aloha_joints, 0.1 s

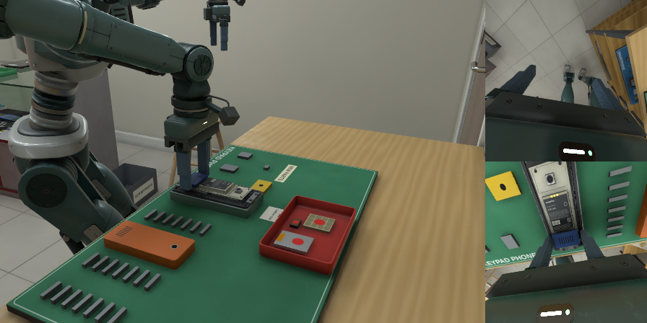R joints 68 114 -90 138 -100 70 -110, 212 -419 53, 0 0 -100, -70 -72 0, 54. L joints 93 52 -79 103 -85 102 -128, 453 242 196, 0 0 -100, 0 -100 0, 110. Torso joints 402. Base. Camera 65 -1098 383, 31 86 -40, 94 -33 1
[1.618, 0.906, -1.387, 1.801, -1.490, 1.778, -2.234, 1.00, 1.186, 1.990, -1.573, 2.402, -1.738, 1.220, -1.927, 0.49, 0.402, 0.000, 0.000, 0.000]

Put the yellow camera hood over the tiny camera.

[1.618, 0.906, -1.387, 1.801, -1.491, 1.778, -2.234, 1.00, 1.187, 1.991, -1.570, 2.402, -1.733, 1.223, -1.929, 0.55, 0.402, 0.000, 0.000, 0.000]
